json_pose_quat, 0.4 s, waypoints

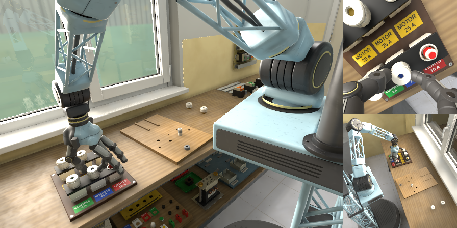R 553 393 91, 0 0 -100, -74 -67 0, 31, tips 0 -26 176, 30 108 169, 0 28 177, -30 108 169. Camera -50 644 544, 60 -69 -41, -77 -64 -5
{"arm": {"position": [0.553, 0.393, 0.091], "rotation": [0.001, 0.913, -0.408, 0.002], "gripper": 0.031, "thumb": [0.000, -0.026, 0.176], "index": [0.030, 0.108, 0.169], "middle": [0.000, 0.028, 0.177], "ring": [-0.030, 0.108, 0.169]}}

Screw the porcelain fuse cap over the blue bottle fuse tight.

{"arm": {"position": [0.552, 0.393, 0.090], "rotation": [0.001, 0.844, -0.537, 0.000], "gripper": 0.016, "thumb": [0.000, -0.011, 0.170], "index": [0.030, 0.096, 0.176], "middle": [0.000, 0.006, 0.170], "ring": [-0.030, 0.096, 0.176]}}
